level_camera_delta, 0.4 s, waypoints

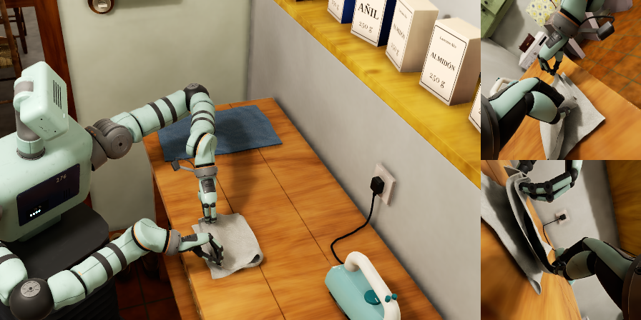R -26 1016 951, 60 79 -15, 78 -53 32, 0, tips 11 38 104, 18 45 106, 4 43 105. L -57 1001 1096, 0 100 -1, -32 1 95, 2, tips 14 -35 102, 17 -49 105, 4 -49 105. Camera 1924, 2 59 81, 100 -4 0

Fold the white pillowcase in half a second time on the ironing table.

R499502500500500500500t503507498i499492497m500498499 L499501500500500500498t501486494i500513495m499505498
